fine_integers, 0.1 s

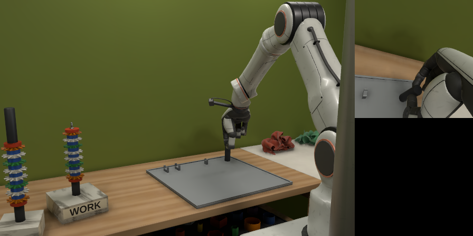R 773 -190 61, 1 3 -100, 91 -42 0, 8, tips 24 43 155, 25 84 156, 9 62 104, -14 57 93, -30 56 84. Base. Camera -384 588 448, 89 -42 -19, -43 -90 -1
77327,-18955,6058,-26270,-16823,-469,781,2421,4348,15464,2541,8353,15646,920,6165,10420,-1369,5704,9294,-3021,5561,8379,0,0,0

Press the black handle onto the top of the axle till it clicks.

77382,-18882,6447,-26271,-16827,-473,0,2521,5348,15064,2741,7453,15246,920,6165,9920,-1371,5706,8965,-2921,5661,7979,22,-23,-1
